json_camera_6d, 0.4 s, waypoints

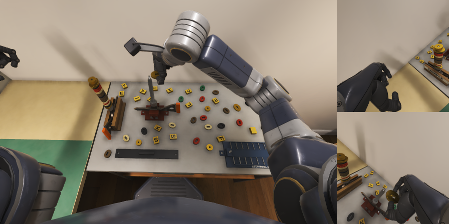R -37 -124 496, -17 53 83, -22 -84 49, 16, tips 17 25 107, 17 66 108, 6 45 63, -10 42 56, -22 42 51. L -491 -119 449, 8 51 86, -19 85 -49, 26, tips 16 -19 106, 17 -75 108, 6 -43 75, -10 -40 66, -22 -39 60. Base. Head 1 60. Camera 1413, 0 -50 -87
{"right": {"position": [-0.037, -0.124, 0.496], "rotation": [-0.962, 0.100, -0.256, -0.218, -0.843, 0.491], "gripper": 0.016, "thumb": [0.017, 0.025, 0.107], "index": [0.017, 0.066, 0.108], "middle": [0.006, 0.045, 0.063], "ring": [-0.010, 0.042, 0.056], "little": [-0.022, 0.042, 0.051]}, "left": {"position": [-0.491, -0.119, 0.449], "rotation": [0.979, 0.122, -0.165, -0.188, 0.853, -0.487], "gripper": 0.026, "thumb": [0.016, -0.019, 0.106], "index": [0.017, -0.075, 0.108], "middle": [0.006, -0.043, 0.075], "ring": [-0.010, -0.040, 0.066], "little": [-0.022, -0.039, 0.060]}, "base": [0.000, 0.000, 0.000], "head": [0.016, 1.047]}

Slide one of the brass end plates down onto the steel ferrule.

{"right": {"position": [-0.052, -0.136, 0.507], "rotation": [-0.975, 0.034, -0.218, -0.141, -0.858, 0.494], "gripper": 0.000, "thumb": [0.018, 0.034, 0.103], "index": [0.019, 0.056, 0.103], "middle": [0.006, 0.045, 0.063], "ring": [-0.011, 0.042, 0.056], "little": [-0.021, 0.041, 0.051]}, "left": {"position": [-0.491, -0.119, 0.449], "rotation": [0.979, 0.122, -0.165, -0.189, 0.853, -0.487], "gripper": 0.026, "thumb": [0.016, -0.018, 0.106], "index": [0.017, -0.075, 0.108], "middle": [0.006, -0.043, 0.075], "ring": [-0.010, -0.041, 0.066], "little": [-0.021, -0.039, 0.060]}, "base": [0.000, 0.000, 0.000], "head": [0.016, 1.047]}
